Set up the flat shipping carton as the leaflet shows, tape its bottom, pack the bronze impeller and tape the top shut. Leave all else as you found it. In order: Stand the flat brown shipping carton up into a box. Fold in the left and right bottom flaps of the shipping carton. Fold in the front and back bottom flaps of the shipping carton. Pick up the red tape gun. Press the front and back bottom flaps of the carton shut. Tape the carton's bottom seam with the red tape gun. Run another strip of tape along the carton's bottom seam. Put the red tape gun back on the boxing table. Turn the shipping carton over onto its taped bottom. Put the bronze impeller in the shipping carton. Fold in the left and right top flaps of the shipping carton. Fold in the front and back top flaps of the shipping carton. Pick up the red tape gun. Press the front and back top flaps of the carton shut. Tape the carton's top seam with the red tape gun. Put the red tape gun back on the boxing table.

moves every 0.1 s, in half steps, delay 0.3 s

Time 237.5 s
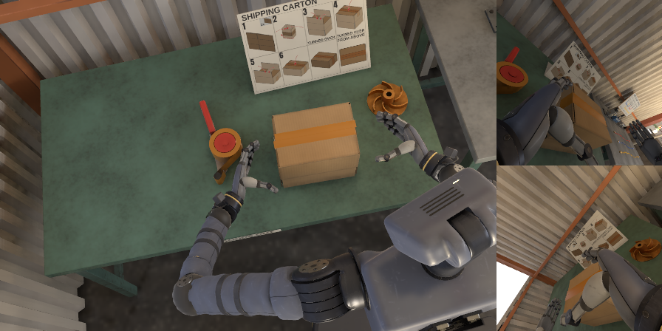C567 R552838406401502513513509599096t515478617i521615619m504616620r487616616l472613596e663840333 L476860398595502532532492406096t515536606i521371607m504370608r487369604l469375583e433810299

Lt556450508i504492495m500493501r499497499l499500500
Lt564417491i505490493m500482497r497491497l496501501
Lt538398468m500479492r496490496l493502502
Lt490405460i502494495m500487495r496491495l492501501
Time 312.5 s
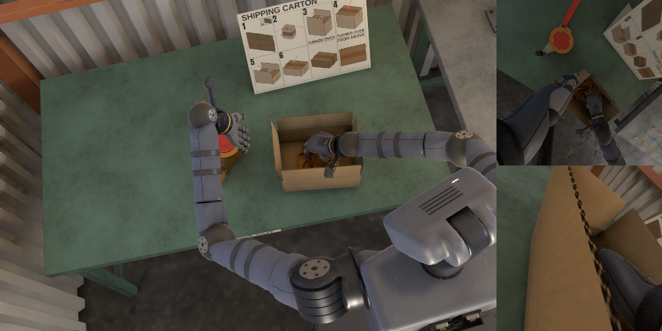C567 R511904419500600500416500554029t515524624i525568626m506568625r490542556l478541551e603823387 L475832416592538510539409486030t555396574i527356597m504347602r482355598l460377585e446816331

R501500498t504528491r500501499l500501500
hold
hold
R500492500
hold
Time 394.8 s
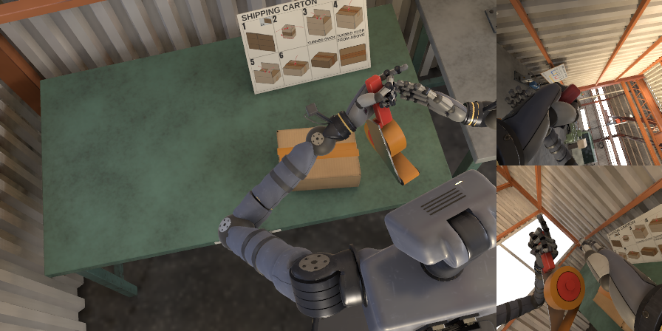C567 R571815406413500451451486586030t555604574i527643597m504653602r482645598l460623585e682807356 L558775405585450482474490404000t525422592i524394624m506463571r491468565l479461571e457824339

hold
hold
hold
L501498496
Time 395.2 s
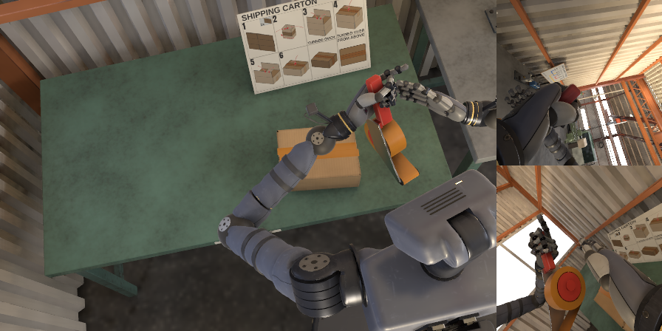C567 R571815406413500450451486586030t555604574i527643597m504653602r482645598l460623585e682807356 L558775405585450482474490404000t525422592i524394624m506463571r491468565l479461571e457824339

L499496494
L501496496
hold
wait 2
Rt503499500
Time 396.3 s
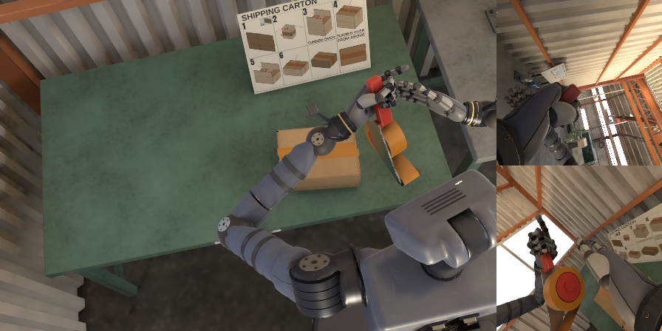C567 R571815406413500450451486586036t568596578i526642599m504651604r483644598l460623585e682807356 L559775404585450482474490404000t525422592i524394624m506463571r491468565l479461571e456824339

Rt443443498
Rt467470489m500497499
Rt487488493
hold
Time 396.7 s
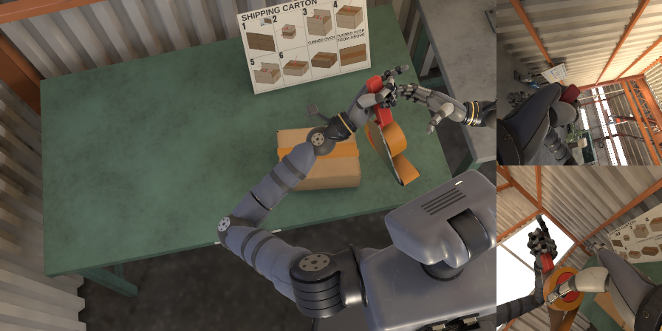C567 R571815406413500451451486586096t538482616i521631607m504633608r487633604l468625584e682807356 L559775404585450482474490404000t525422592i524394624m506463571r491468565l479461571e456824339

Rt497499497i500498501m500499501r500499501l501500500
R492498494t499504503i500494505m500495505r500495505l501497504
R477498487500498500500
R459500474498496499500i500495504m500496504r500494505l501497504
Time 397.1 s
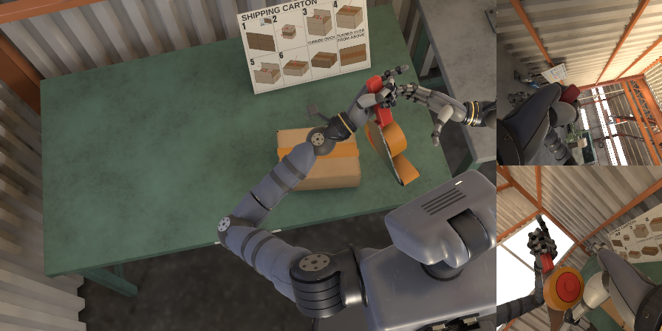C567 R571815406413500450451486586096t516464607i521630607m504630608r487631604l469625584e682807356 L559775404585450482474490404000t525422592i524394624m506463571r491468565l479461571e456824339

R444500467497496500500t500503503i500495504m500495504r500494505l502496505
R441498465t500503502i500495504m500495504r500494504l501495505
R447498467500498500500t500504503i500495504m500495504r500494504l501495505
R460498473i500495504m500495504r500494504l500496504
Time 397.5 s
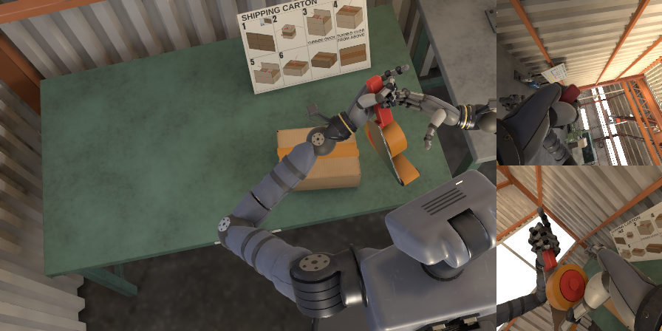C567 R565815402414500449449487585096t515468610i521624612m504625613r487625610l470621588e680809357 L559775404585450482474490404000t525422592i524394624m506463571r491468565l479461571e456824339

R472498480t500503502i500494504m500495504r500495503l500496504
R485500487t499503502i500494504m500495504r500495503l500495504
Rt499504502i500493503m500494503r500495503l501495504
Rt500505502i500494503m500494503r500496503l500495504
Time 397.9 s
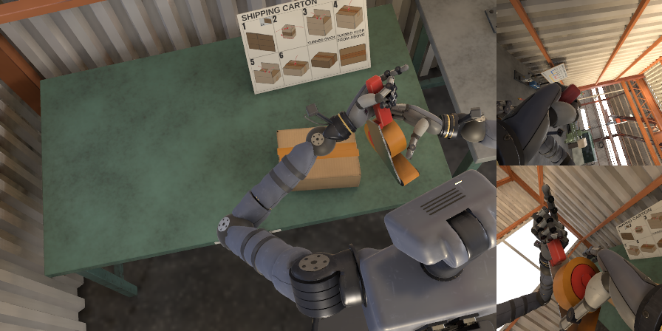C567 R555814396415499448448487585096t516472614i521618617m504619618r487617615l471616594e676812360 L559775404585450482474490404000t525422592i524394624m506463571r491468565l479461571e456824339

Rt500505503i500495503m500494503r500496503l500495503
Rt500504503i500502499m500495503r500495503l500495503
Rt500504503m500495503r500494502l500494504
Rt500498499m500495501r500494501l500497502
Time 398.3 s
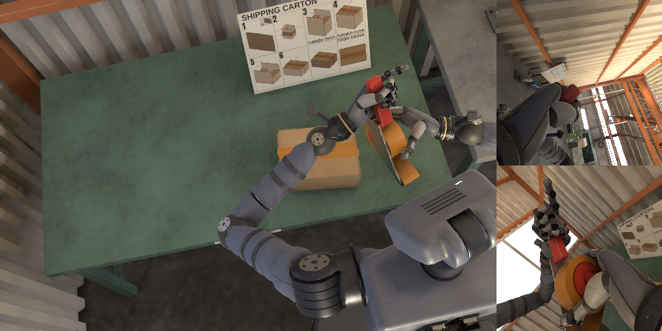C567 R553814395415499448448487585096t515478617i521610621m504612622r487612619l472609599e675813361 L559775404585450482474490404000t525422592i524394624m506463571r491468565l479461571e456824339

Rm500495500r500495500
Rt500509503i500497501m500498500r500499500
Rt500525507i500490504m500495501
Rt501538507i500483505m500490502
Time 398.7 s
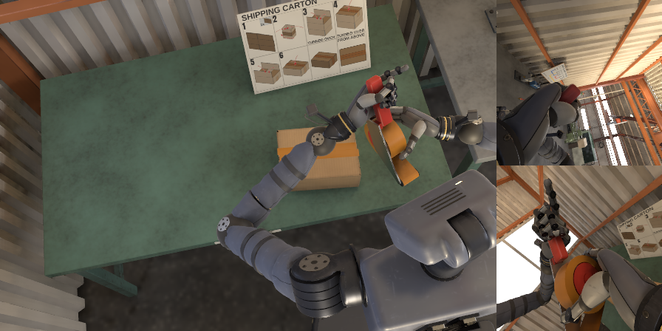C567 R553814395415499448448487585096t515479618i521612620m504606625r487605621l472603603e675813361 L559775404585450482474489404000t525422592i524394624m506463571r491468565l479461571e456824339

Rt501535504i500483504m500486501l500501500
Rt501532503i499483504m499483501r500495501l500499501
Ri499484504r500493502
Rr500494502l501497502
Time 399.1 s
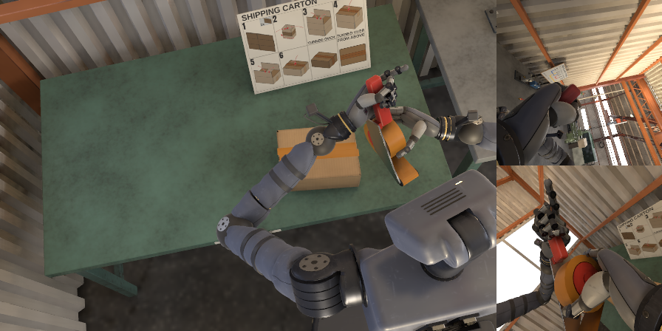C567 R554814395415499448448487585096t515490622i521608622m505607625r487605621l472602604e675813361 L558774404585450482474489404000t525422592i524394624m506463571r491468565l479461571e456823339

Rl501498501
L503500497
hold
Lt500497497i500501500m500501498r500500499
Lt500501500i500499500m500499500r500499500
Rt500528502i499482505r501493502 Lt500501501i500498499m500499501r500499501l499499501
Lt500501501i500497498m500499501r499498501
Rt500528502m499480502l502496502 Lt500501501i500498498m500499501r499498501
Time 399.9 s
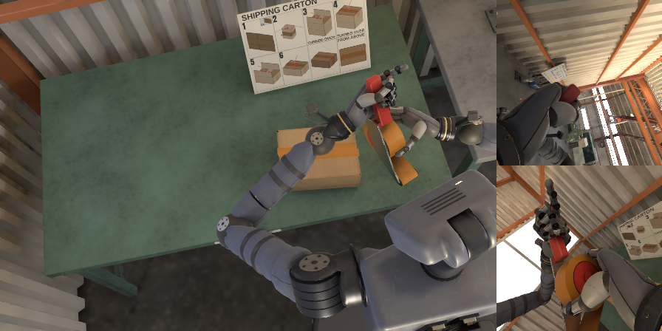C567 R554814395415499448448486584096t515491623i521609621m504608625r487606621l471602604e675814360 L558775404585451482474490404000t526423593i524395624m506463571r491468565l479461571e456823339

Lt498523517i500491493m499491523r498492523l497491518
Lt492560530i498482487m499464547r497456550l496471537
Rt500527502i498480505 Lt488589521i498478480m499431546r497430549l496441528
R499498502 Lt492570507i498485486m499436524r499440527l497440507
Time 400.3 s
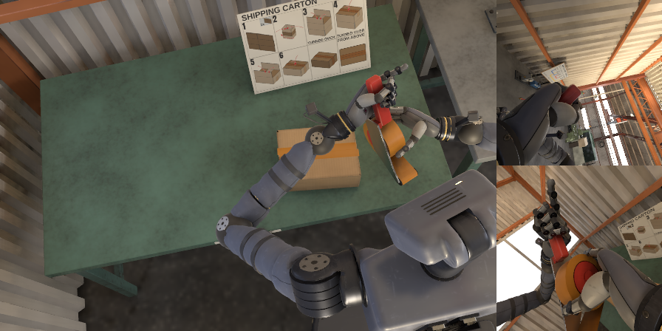C567 R554815395415499447448485584096t515490623i521611621m504609625r487607621l471602603e675814360 L558774404585451482473489404000t526427596i524392623m506461573r491466567l478461572e456823339

Lt496543493i499494495m499457500r500454497l498457489
Lt501524489m500475488r500471487l497470480
Rt499526502l503496502 Lt503521487m500480487r500474485l498481484
Lt500514489m500485490r500484490
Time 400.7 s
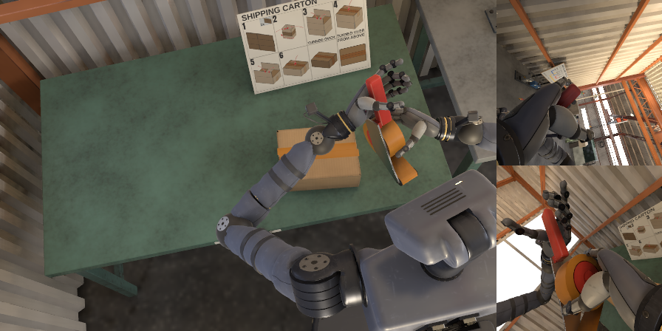C567 R554814395415499448448486584096t515490623i521610621m504609625r487607621l471602604e675814360 L558774404585451482473490404096t516506624i522370606m505402624r488405622l473407607e456823339

Lt498507492m500491494r500491494l500496495
Lt497502496l499497496
Lt499501498
Le505508497
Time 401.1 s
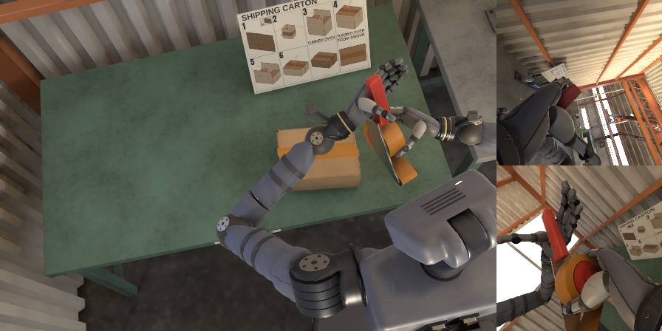C567 R554814395415499448448486584096t515490623i521610621m504609625r487607621l471602604e675814360 L558775404585451482473490404096t518534610i522370606m504374610r488373607l470378587e456823339

Rt498525502i499479505
hold
hold
L497504500
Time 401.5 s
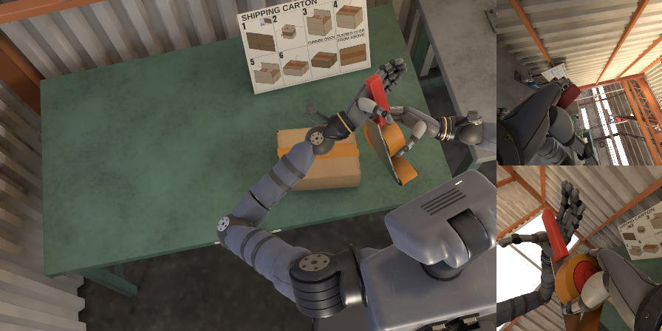C567 R554814395415499448448486584096t515490623i521610621m504609625r487607621l471602604e675814360 L558775404585451482474490404096t515536606i522370607m504370608r488369604l469375583e456824339

L492508504
R500498503 L480514509
R505498504 L467522512
R516498508 L451528503
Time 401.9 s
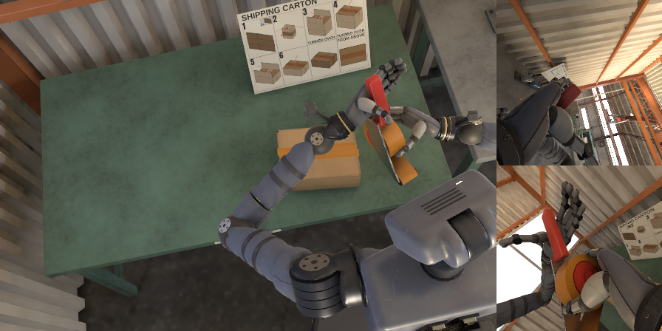C567 R554815395415499448448486584096t516490623i521609621m504609625r487607621l471602604e675814360 L558775405585451482473490404096t515536606i522370607m504370608r488369604l469375583e457825338

R527498517498502499500t496526502m500480502r502492502l504495502 L441530490
R537502525498506496500 L438526475
R540506527496510492500 L443520466e487520437
R537510531492516488500t495526502l504497501 L455514466e496520445
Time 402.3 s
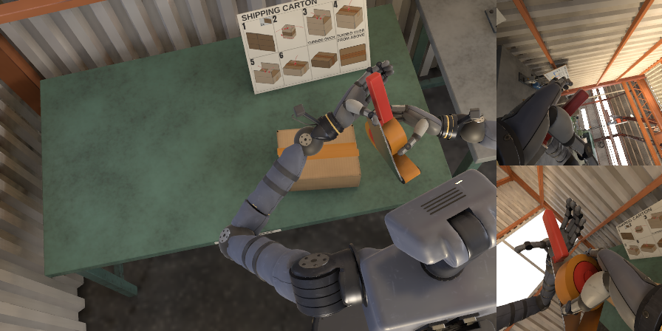C567 R556815397415499448448487585096t516490623i520609621m504609625r486606621l471602604e676813360 L550780406585450482474489404096t515536606i522370607m504370608r488369604l469375583e457828333

R530514530489522485500 L469510472
R526518529488526483500 L477506478
R523520529487528481500 L481504479
R520520529487528481500 L481502479
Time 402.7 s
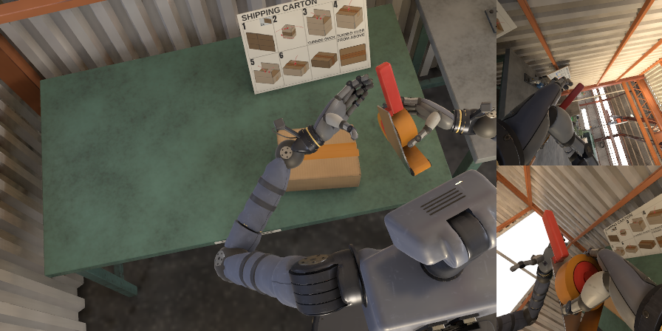C567 R564817404410503456456495590096t516490623i520609621m504609625r486606621l472601604e681807358 L538784400585450483474489404096t515536606i522370607m504370608r488369604l469375583e454832321

R520522529488528480500 L481502479
R520520529488528480500 L481500479
R520518529488528480500e508458512 L481500479
R521518528487530479500e505468509 L481502479
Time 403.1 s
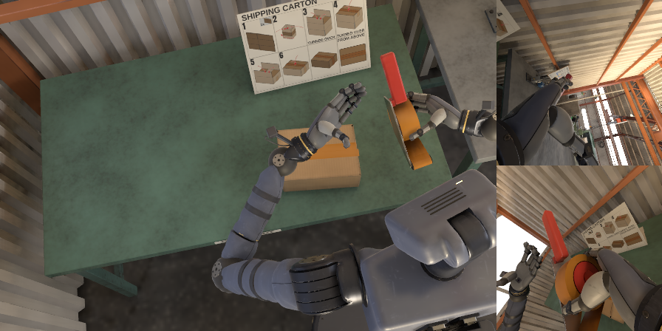C567 R568822411404512475476509597096t516490623i521609621m504609625r486606621l472601604e685801356 L534785396585450483474489404096t515536606i522370607m504370608r488369604l469375583e452833314

R521522528487528479500 L481502479e500506472
R520520529487528481500 L482502478e506508471
R520518529487528481500 L482502478e504508473
R518520528487528479500 L482502480
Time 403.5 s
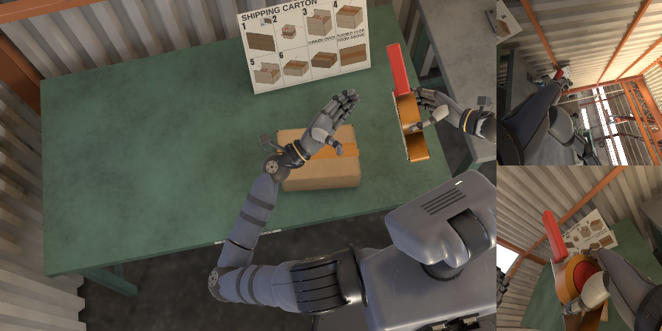C567 R573827418403525494499521598096t516490623i521609621m503609625r486606621l472601604e686793358 L530785392585450482474489404096t515536606i522370607m504370608r488369604l469375583e450833309

R517520530487528479500 L481502479
R516518531488528480500 L481502479
R517518530488528480500m501480502r503492502l503497501 L481504479e504504473
R515516526488526483500 L484502482e510508475
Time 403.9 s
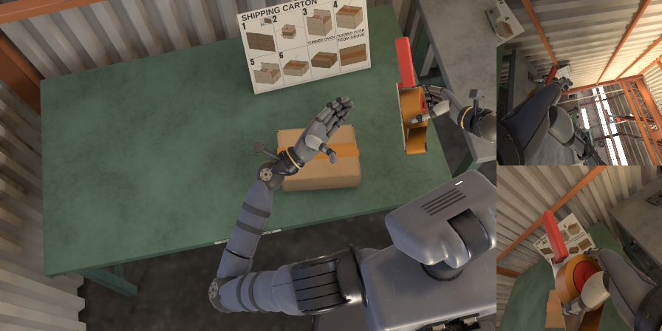C567 R577832425409540510523529593096t516490623i521609621m503609625r486606621l472601604e685790361 L526786387585450482474489404096t515536606i522370607m504370608r488369604l469375583e450834303

R513512521490522487500 L487500484e511508480
R510508516493514489500 L490500490
R505504509498508493500 L494502492
R502500504500504497500
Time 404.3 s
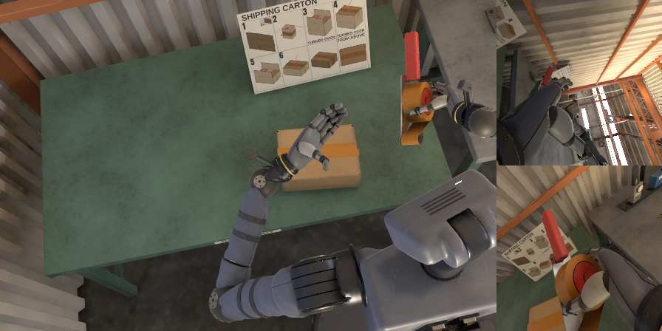C567 R581837431418553523545533583096t516490623i521609621m504609625r487607621l472601604e682791366 L522786383585450483474489404096t515536606i522370607m504370608r488369604l469375583e450834297

hold
hold
hold
hold
